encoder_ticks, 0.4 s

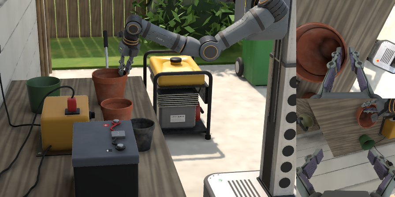R joints 92 -9 41 7 -116 24, 682 -94 434, 27 15 -95, 17 97 20, 106. L joints 50 -6 64 15 -102 125, 662 92 137, 16 -33 -93, -90 -43 0, 19. Torso joints 694. Camera 818 2114 757, -12 -93 -35, -99 13 0
3095,1944,2513,2126,730,2326,106,2616,1978,2775,2214,882,3467,19,694

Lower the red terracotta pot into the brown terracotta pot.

3095,1944,2513,2126,731,2327,106,2667,2004,2794,2239,818,3498,28,694
